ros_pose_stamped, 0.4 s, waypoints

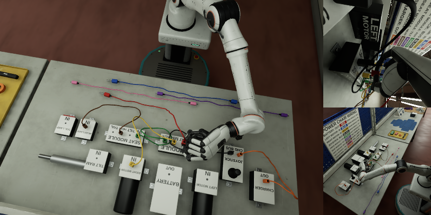R 771 109 950, -10 -89 -44, 96 -20 19, 3, tips 25 49 154, 31 81 157, 9 64 89, -15 61 80, -31 59 72. Base. Camera 968 47 1790, -37 -6 -93, -18 98 1
pose: {position: {x: 0.7708, y: 0.1092, z: 0.9496}, orientation: {x: 0.688, y: 0.494, z: -0.357, w: 0.393}}
gripper: {position: 0.0027}
thumb: {thumb_x: 0.0247, thumb_y: 0.0489, thumb_z: 0.1543}
index: {index_x: 0.0308, index_y: 0.0813, index_z: 0.1571}
middle: {middle_x: 0.0093, middle_y: 0.0643, middle_z: 0.0891}
ring: {ring_x: -0.0147, ring_y: 0.0608, ring_z: 0.0795}
little: {little_x: -0.0310, little_y: 0.0590, little_z: 0.0725}
base: {forward: 0.0000, left: 0.0000, turn_left: 0.000}

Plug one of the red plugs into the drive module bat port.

pose: {position: {x: 0.7701, y: 0.1091, z: 0.9453}, orientation: {x: 0.702, y: 0.473, z: -0.370, w: 0.383}}
gripper: {position: 0.0000}
thumb: {thumb_x: 0.0267, thumb_y: 0.0654, thumb_z: 0.1471}
index: {index_x: 0.0296, index_y: 0.0645, index_z: 0.1477}
middle: {middle_x: 0.0093, middle_y: 0.0638, middle_z: 0.0894}
ring: {ring_x: -0.0143, ring_y: 0.0607, ring_z: 0.0796}
little: {little_x: -0.0301, little_y: 0.0587, little_z: 0.0731}
base: {forward: -0.0001, left: 0.0000, turn_left: 0.000}
